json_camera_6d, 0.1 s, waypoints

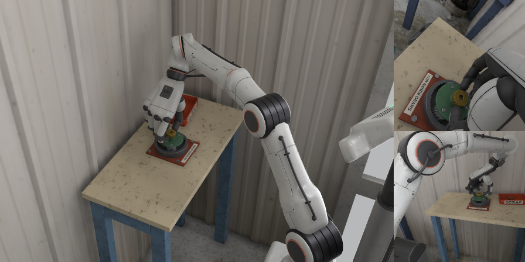R -88 17 1647, -2 75 66, -47 57 -67, 22, tips 24 36 155, 24 97 156, 9 62 106, -14 57 94, -31 55 85. Camera 1880, 2 -76 -65
{"arm": {"position": [-0.088, 0.017, 1.647], "rotation": [0.882, 0.326, -0.341, -0.471, 0.570, -0.673], "gripper": 0.022, "thumb": [0.024, 0.036, 0.155], "index": [0.024, 0.097, 0.156], "middle": [0.009, 0.062, 0.106], "ring": [-0.014, 0.057, 0.094], "little": [-0.031, 0.055, 0.085]}}

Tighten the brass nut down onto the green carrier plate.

{"arm": {"position": [-0.088, 0.018, 1.647], "rotation": [0.881, 0.323, -0.345, -0.473, 0.569, -0.673], "gripper": 0.016, "thumb": [0.025, 0.043, 0.155], "index": [0.025, 0.091, 0.156], "middle": [0.009, 0.062, 0.105], "ring": [-0.014, 0.058, 0.093], "little": [-0.030, 0.055, 0.084]}}
